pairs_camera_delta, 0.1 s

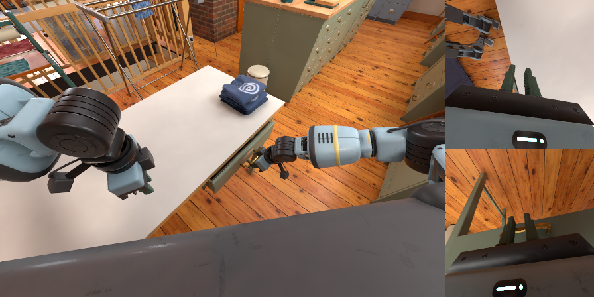R 148 68 705, -29 31 90, -68 60 -42, 20. L -184 87 377, -1 57 82, -42 -75 52, 20. Base. Head -8 55. Camera 1309, 0 -57 -82

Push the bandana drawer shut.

R: position x=-8 y=-7 z=+1 rotation rx=+0.3 ry=-0.5 rz=+0.3 grip=+1 | L: position x=-1 y=+0 z=+0 | base forward=+0 left=+0 turn_left=+0.0
